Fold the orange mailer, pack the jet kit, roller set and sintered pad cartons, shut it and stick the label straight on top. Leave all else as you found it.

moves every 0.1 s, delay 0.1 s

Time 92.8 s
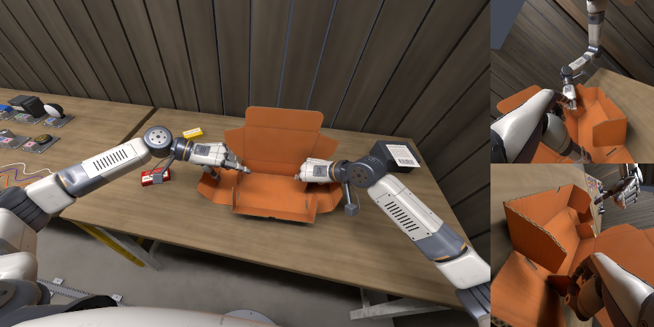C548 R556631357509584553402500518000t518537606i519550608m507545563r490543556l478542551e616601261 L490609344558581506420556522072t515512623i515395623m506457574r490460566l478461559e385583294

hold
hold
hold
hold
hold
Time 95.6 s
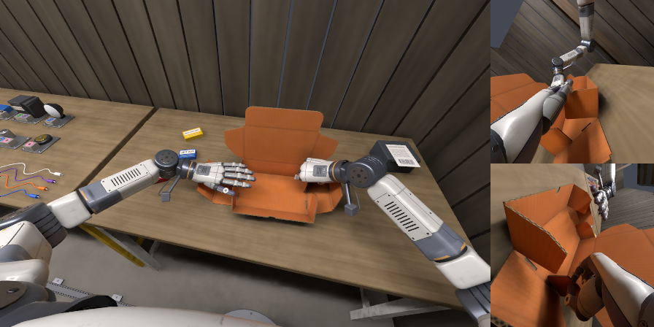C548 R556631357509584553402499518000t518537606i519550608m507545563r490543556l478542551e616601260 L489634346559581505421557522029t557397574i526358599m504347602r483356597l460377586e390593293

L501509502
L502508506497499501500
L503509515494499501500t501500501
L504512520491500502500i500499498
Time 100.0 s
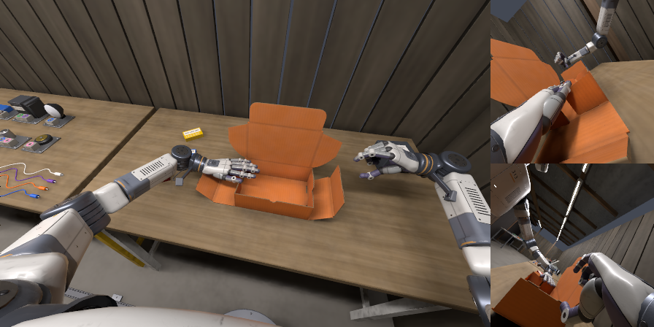C548 R584600343418556513445417508042t515508617i515585618m507544574r490541566l479539559e618599262 L493642358557581485419559507027t551395575i526359601m504347602r482355598l461376584e406598304

Lt501502503l499506507
hold
Ri500501501 Lt502502502l499506506
Rt501496503i501505504m499500509r500499504l500500501
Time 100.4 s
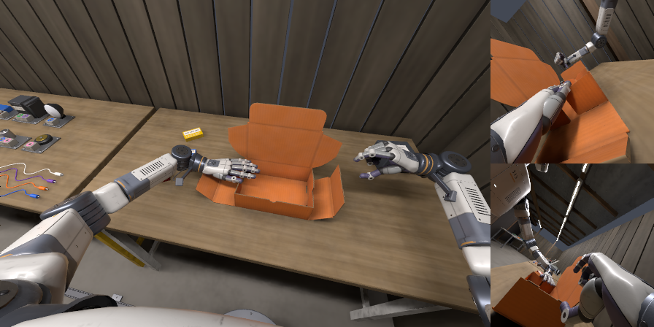C548 R584601343418556513445417508042t515508617i515586618m507544574r490541566l479539559e618599262 L493642358557581486419559508027t551395575i526359601m504347602r482355597l461376584e406598304

Rt501489506i503513507m498508529r499499521l501497511
Rt496484505i505517505m498536546r497522548l499507536 Lt502502502l499506506
R500501502t499485503i505514502m498559540r497553551l495538547 Ll499507507
Rt501491500m499553521r498565532l491565530
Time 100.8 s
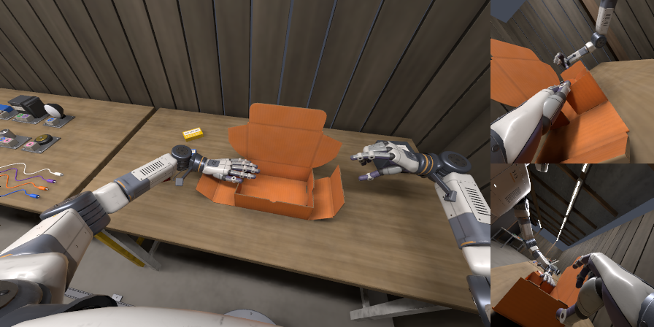C548 R584601343418556513445417508082t513492623i519604624m504574621r488558613l478545596e618599262 L493642358557581486419558508027t550395575i526359600m504347602r482355597l460378586e406598304

Rt502495500r500542509l494553509
Rm500511499r500521499l498529495 Lt501501502l499506507
Rr500508499l500511496
Lt501501501l499505506
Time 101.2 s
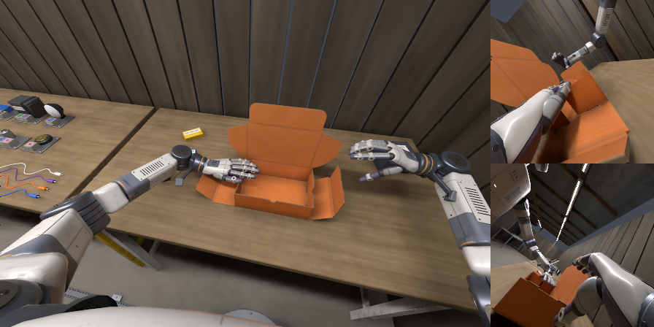C548 R584601343418556513445417508096t515488623i521606624m504605625r487603622l472599605e618599262 L494642358557581486419558508027t550395575i526359600m504347602r482355597l460377585e406598304

Lt504502501l499506506
Rl500501499 Ll499506506
Lt505503501
Lt503502501
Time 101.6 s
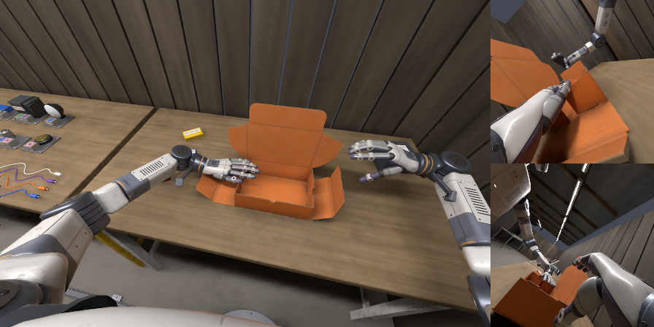C548 R584601343418556513445417508096t515487623i521606624m504606625r487607622l472602604e618599262 L494642358557581487419558508026t551395574i526359600m504347602r482355597l460377585e406598304

R500502501 Lt504503502
R499513497499501500500 Lt504502502
R499527492499502500500e501508485 Lt503502502l499506506
R496535492500502500500e499510485 Lt502502502
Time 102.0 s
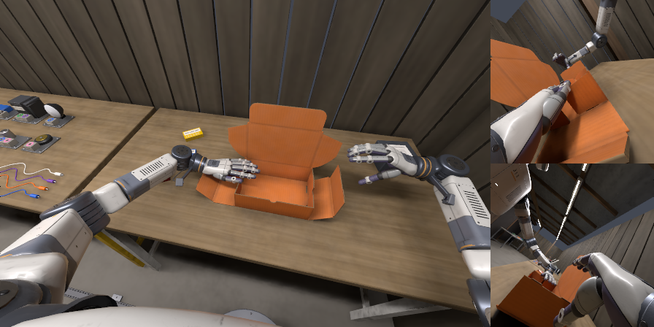C548 R584606341418556514445417510096t515487623i521606624m504606625r487607622l472601604e618601258 L494642358557581487419558508027t551395574i526359600m504347602r482355597l460377585e406598304

R492536495500502500500
R485533501500503500500 Ll500506507
R478529506 Lt501501502l500505506
R472523508500501500500
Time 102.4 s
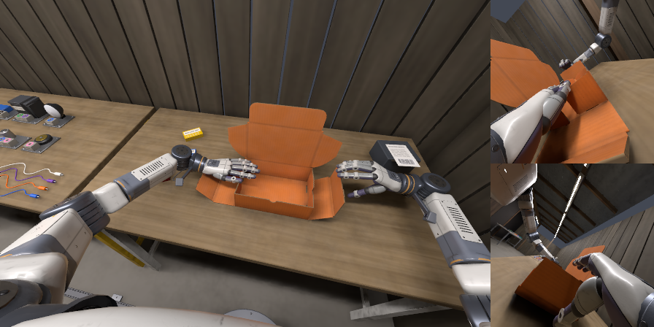C548 R577620340419556517445417511096t515487623i521606624m504606625r487607622l472601604e614606256 L494642358557581486419558508027t551395574i526359600m504347602r482355597l460377584e406598304

R468515509 Lt500501502
R473501507500500503500
R481487505501500506500
R485481505502500508500e495503500 Ll499507508
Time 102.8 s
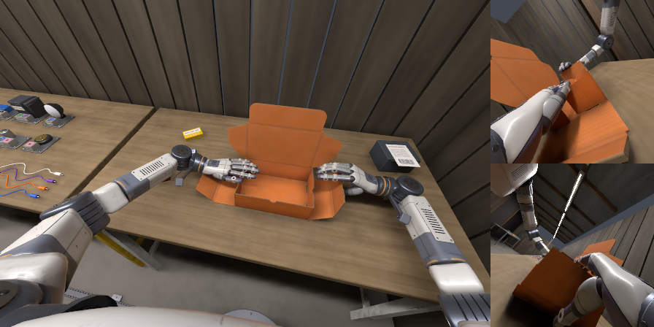C548 R567622343417553517448415511096t515487623i521606624m504606625r487607622l472601604e609610257 L494642358557581486419558508026t550394574i526359600m504347602r482355597l460376584e406598304

R483481506502500510500
R479485506501500510500 Ll499507508
R477490507501500509500
R484494506501500506500t501502501 Li500500499
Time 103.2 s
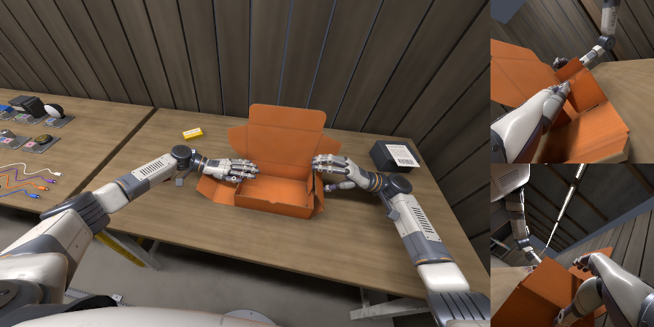C548 R557613345410540519461408508096t515486622i521606624m504606625r487607622l472601604e604613258 L494642358557581487419559509026t549395574i526359600m504347602r482355597l460376584e406598304

R493498503t501503501 Ll499508509
R499501502t501504501 Li500500499l499509509
Rt501505502 Li501496495l499508508
Rt501509503i500495501m500496500r500497500l500496502
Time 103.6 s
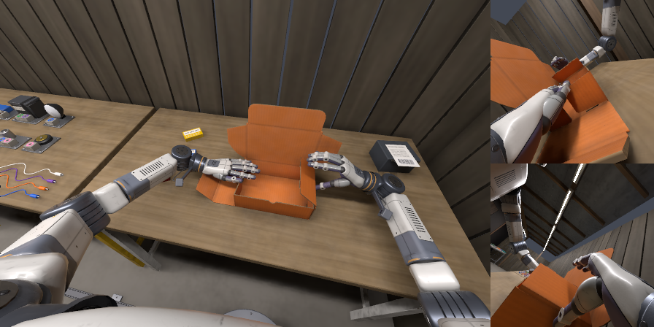C548 R555612345409538519463407508096t515486622i521606624m504606625r487607622l472601604e603614258 L493642358557581487419559509025t549394574i526361603m504347602r482355597l460378586e406598304

R501505501t500516502i500485501m500487500r500488500l500489505 Ll499507506
R503508501i500485501l500489505
R504509501t500512500i500488500m500487500r500489500l500495502
R503508501t500509500i500496500m500495500r500490500l500498501 Li500497496
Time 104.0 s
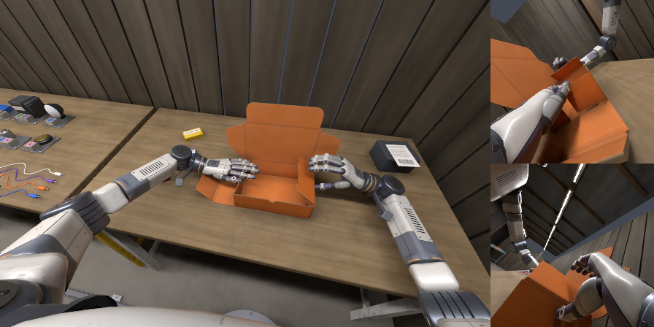C548 R556614345409538519463407507079t515499624i521591625m504594625r487596622l472590609e603614258 L493642358557581487419558508026t549394574i527360601m504347602r482355597l460379587e406598304

R502506501t500506500i500497500m500495500r500496500 Ll499505505
R501504502m500499500r500496500
R500503502t501511500i500494500m500497500
Rt501519500i500490500m500495500 Ll499505505
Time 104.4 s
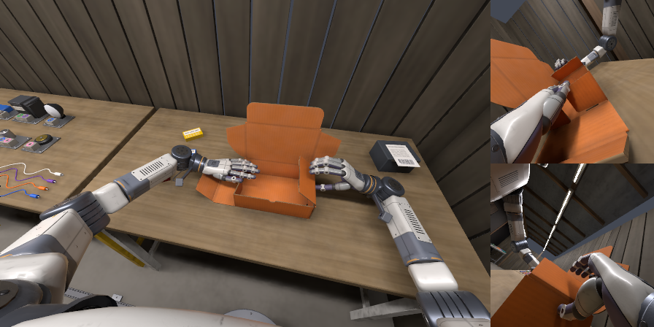C548 R557616345409538519463407507067t515506624i521586625m504589625r487588622l473589609e602614258 L493642358557581487419558508026t549394574i526360601m504347602r482355597l460379586e406598304

Rt501520499i500490500m500494500
Rt500496500i500504500m500499500 Ll499504505
Rt500488500m500502500
Rt500485500
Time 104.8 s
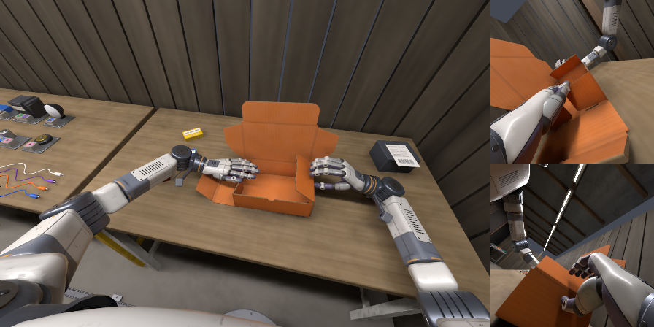C548 R557616345409538519463407508060t515510625i521584626m504585625r487588622l473589609e602614258 L493642358557581487419558508026t549394574i526360601m504347602r482355597l460377584e406598304

Rt501495500i501500500m500499500
R500502502500501499500t500504500i500496500m500495500r500495500l500497500
R500504502499501497500l500497500 Ll500507508
R500505502498500494500i500495500m500495500l500498500
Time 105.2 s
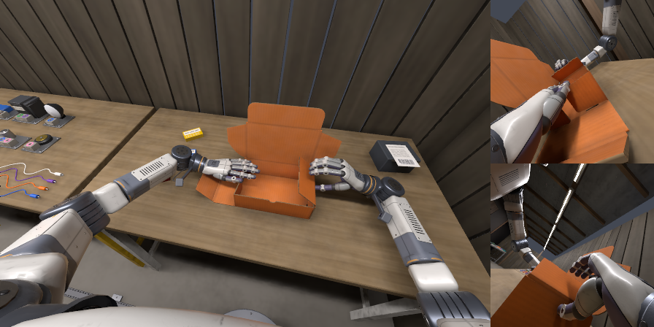C548 R557617345410540520461408508062t515506624i521583626m504582625r487584622l473584611e603614258 L493642358557581487419558508026t549394574i526360601m504347602r482355597l460376584e406598304

R499505503498500491500t500505500i500495500m500495500r500495500l499502499
R498506504498500488500t500505500i500495500m500495500r500495500l499503498 Ll500508508
R497508504497500486500t500505500i500495500m500495500r500495500l499508498
R496510504496500485500t500499500i500495500m500495500r500495500e514489501
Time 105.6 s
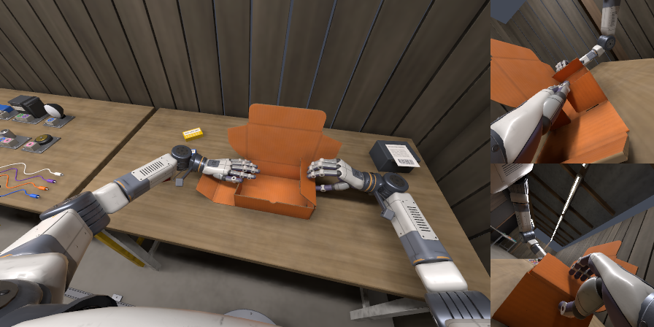C548 R557619345418555518446416511052t515510624i521577626m504577625r487579622l473583611e606612258 L493642358557581487419558508026t549394574i526360601m504347602r482355597l461378586e406598304

R496513503496500483500t500498500i500495500m500495500r500494500 Ll499506506
R497514503496500482500i500494500m500495500r500494500
R497514503496500482500i500494500m501500500r500494500
R498514503496500482500t500508499i500496499m500499499r500494500
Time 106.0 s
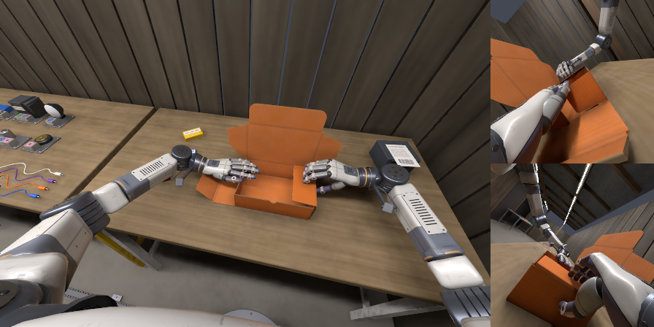C548 R556625346436575514426434515049t515509624i521571626m504573625r488572622l472590609e612606259 L494642358557581487419558508026t549394574i526360601m504347602r482355597l461378586e406598304

R498514503496500482500t500509500m500499500
R498514503496500482500t500510500i500496499m500497500r500497500
R498513503496500482500t500506500i500496500m500497500r500498499 Ll498505506
R498512503496500481500t500506499i500495499m500496499r500498499 Ll498505505
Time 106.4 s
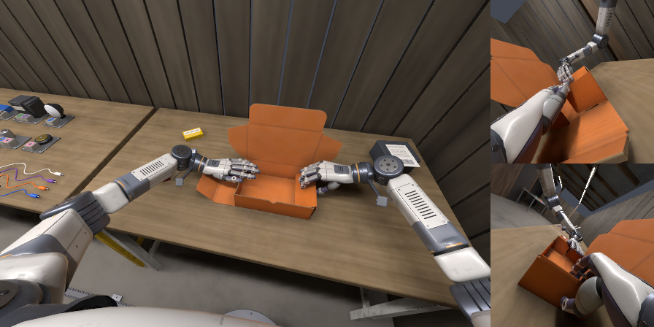C548 R556630346455589510413454518038t515518624i521569625m504571625r487568622l472590609e614603261 L494642358557581487419558508026t549394574i526359601m504347602r482355597l461378586e406598304

R498511503496500482500t500507499i500494499m500495499
R499510503496500483500t500507499i500493499m500495500 Ll499509509
R499509503496500483500t500507499i500493499m500496500 Ll499510510
R499509503496500483500t500507499i500492499m500496500 Ll499506506
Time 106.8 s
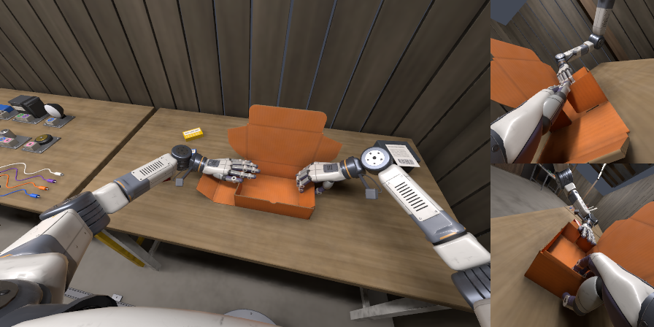C547 R556634346483599504404483520025t515526623i521565625m504566625r488567621l472590609e615597268 L494641358558581487420559509027t549395575i526359601m504347602r482355597l460377586e406598304

R500508503496500484500t500507499i500491499m500495500r500499500e499489514
R501507502502501488500t501508498i499491498m500495499e503492505 Lt502500500
R501506501510501492500t501509498i499491498m500495499 Ll498505504
R502505500515500495500t500511498i499491498m500495499r500499500 Ll498505504
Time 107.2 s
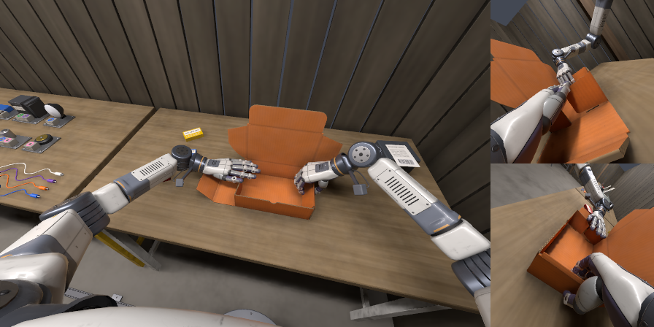C547 R556635347501600506402499521018t516529623i521561624m504562625r488566621l472590609e616594271 L494642358558581488420559509026t549395575i526359601m504347602r482355597l460377586e406598304

R502504500516500497500t500511497i500491498 Lt502501500l498505504
R502504501517500497500t501512497i500490498m500495499r500499500 Ll498506504
R502504501517500496500t501514496i499488497m500494498r500499500l500499500
R502504501517499497500t501515495i499487496r500498500 Lt504502501l499506504
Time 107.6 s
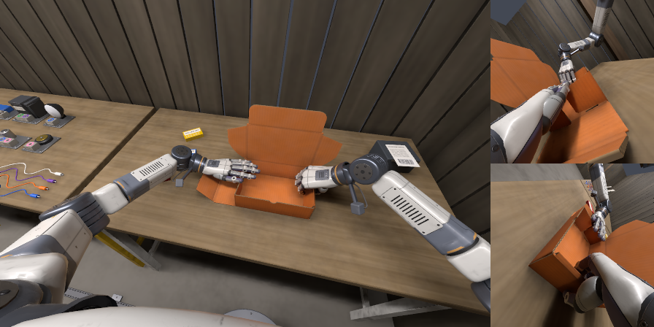C547 R556635347508594533402500521014t516531623i521559625m504560625r488565621l472590609e621595261 L494642358557581487419558508025t548393573i526359601m504347602r482355597l460379586e406598304

R502503501517499497500t501517495i499487496m500494498 Ll499504502
R502503501517500497500t502518494i499487495r500498500l500498500 Lt504503503l499501501
R502503501517500497500t502519494i499486495r500498500 Ll499500500
R502502501517500496500t502520493i499485495m501494498 Lt503503504l499499500
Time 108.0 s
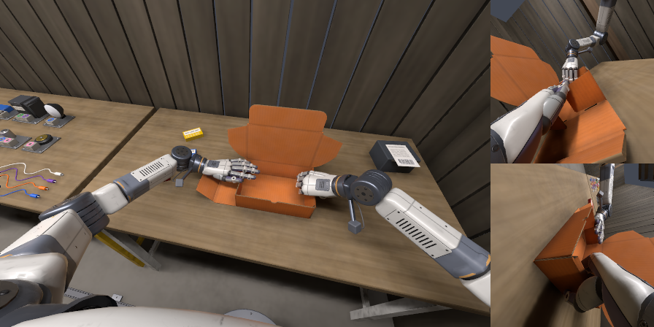C548 R557635346511583555402500521011t515532623i521558625m504558625r488563621l472587609e624597252 L493643358557581486419558507025t548393572i526359601m504347602r482355597l460378585e406598304

R502502502517500496500t503521492i499484494m501493497r500498499l500498500 Ll500503504
R501502502513500497500t503522492i499483494m501492497r500498499 Lt503503504l500501501
R501502501506500499500t503524491i499483493 Lt502503505l500505506
R501501502t503525490i499482493m500492497l500498500 Ll500502503
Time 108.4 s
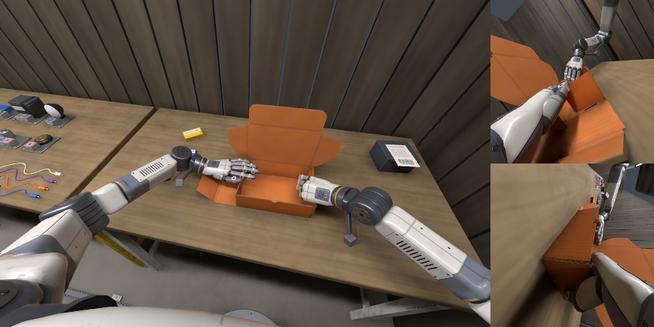C548 R557635347515571569402500521009t515533623i521557625m504557625r488561620l472585609e624599247 L493643358557581486419558507025t548393572i526359600m504347602r482355597l460377584e406598304

Rt503526489i498481493m500492497r500499500 Lt502503505l500505506
Rt504527488i498481492m500491496 Lt502504505l499503504
Rt504529488i499480492m500491496r500499500l500498500
Rt505530487i501479491m501490496r500499500 Lt503504505l499504505
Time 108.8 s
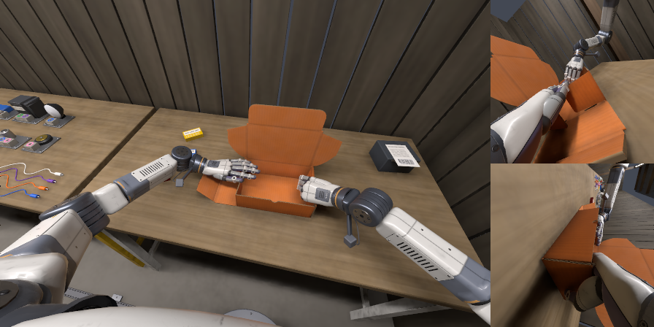C547 R557635347514571569402500521008t514534623i518556625m504556625r488560620l472583609e624599246 L494642358557581486419558507025t547393573i526359600m504347602r482355597l460377584e406598304

Lt502503505l500506506
Rr500499500l500498500 Lt503504505l500506507
Rt504526489i500482492m500492496 Lt502503505
Rt503519493i499486494m500494497 L500510499l500506506
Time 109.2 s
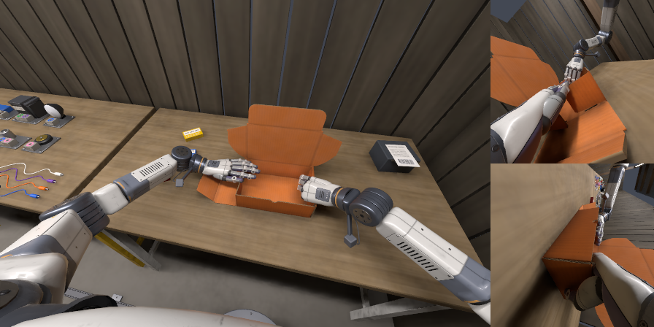C547 R557635347514571569402500521005t515535623i523554626m505555625r488558620l472580609e624599246 L494642358557581486419559507026t547394574i526359600m504347602r482355597l460377585e406598304

R499503502t502514495i497488495m500495497r500501501l500499500 L500508499l500505506
R499507501t500511496i495491496m500497498 Lt503503504
R499511501t501509497i498492497m500497499 Lt503503503
R499514502t502508498i500493497m500498499 L499510499l500504504
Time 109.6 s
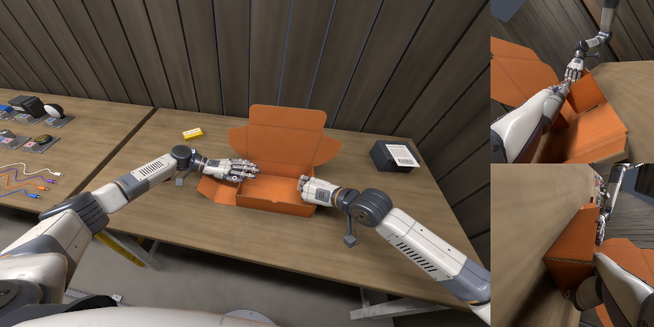C547 R557636347514570570402499521006t514533623i521553625m504554625r488559621l472580609e623599246 L494642358557581486419558507027t547395577i526359600m504347602r482355597l460378586e406598304

R500517502t503507499i499495498m500499500 Ll500505505
R501519502t502508498m500499499 Lt504502501
R501522501t502508498m500499500 Ll500503503
R501524501t502508498 Lt505502501
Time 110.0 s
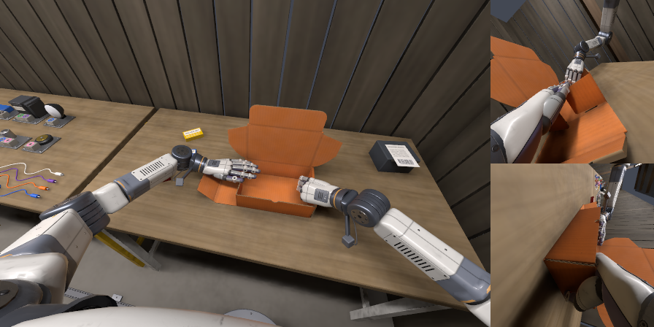C547 R557637347515571569402499521006t513531624i520551624m504553624r488559621l472580609e623600247 L494642358557581486419558507027t547395576i526359600m504347602r482355597l460379587e406598304

R501526502t503507498 Lt505502501l500502502
R502524502i500498500 Lt505502500l500501502
Lt506502500
Li500500499l500502502
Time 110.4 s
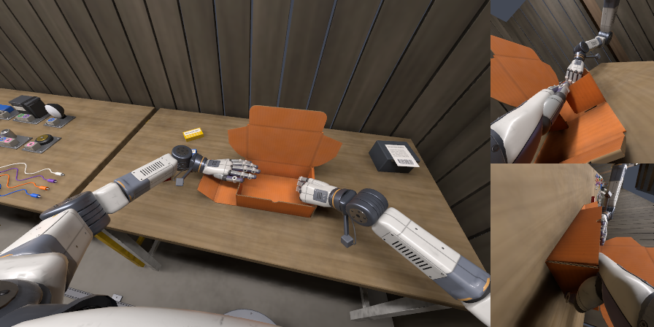C547 R557638347514573567402500521007t512530624i520551624m504553624r488559621l472580609e623600248 L494642358557581485419558507027t547395575i526359600m504347602r482355597l460376584e407598305

R503521502 Lt506501500l500505505
R503515502 Lt505501500i500500499l500506506
R503509502 Li500496495l500504503
R502508502
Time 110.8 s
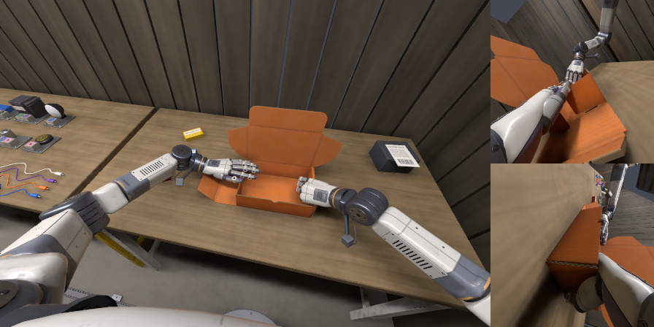C547 R557638347515573567402500521007t512530623i520551625m504553624r488559621l472580609e623600247 L494641358557581486419559508025t550395575i526361603m504347602r482355597l461377586e406598304

R502508502i500497499 Ll499503502
Li501496495l499503502
Lt501500500l498503501
Rt502510498i500496499m500499500 L500511499l498503501
Rt502515496i500493497m500498499r500499500l500499500 L501513499l498503501e502499502
